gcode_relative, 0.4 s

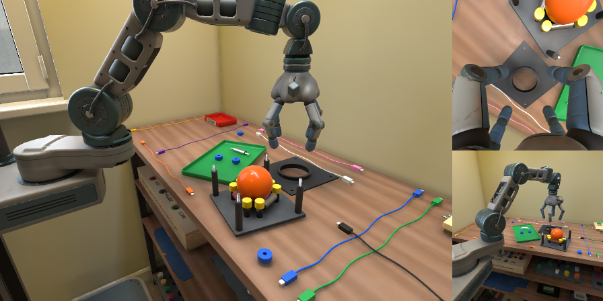R 574 -348 113, 1 0 -100, 8 100 0, 94, tips 0 -57 158, 56 0 158, 0 56 158, -57 0 158. Base. Camera 95 -787 345, 50 78 -38, 83 -55 -3

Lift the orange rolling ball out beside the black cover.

G91 G1 X-85.6 Y-27.3 Z23.4 A0.0 B0.0 C0.0 S96.1
